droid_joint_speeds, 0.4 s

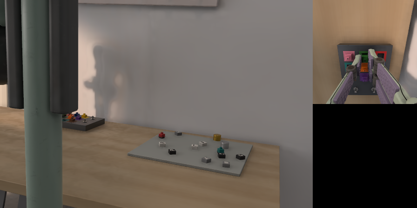R joints -55 102 108 60 71 81 -89, 813 299 771, 0 0 -100, 100 -4 0, 14. Torso joints 582. Base. Camera -241 -390 1027, 94 30 -18, 32 -95 6

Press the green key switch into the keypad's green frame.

[0.01, -0.02, 0.01, -0.01, 0.01, -0.02, 0.00, 1.00, 0.000, 0.000, 0.000, 0.000]
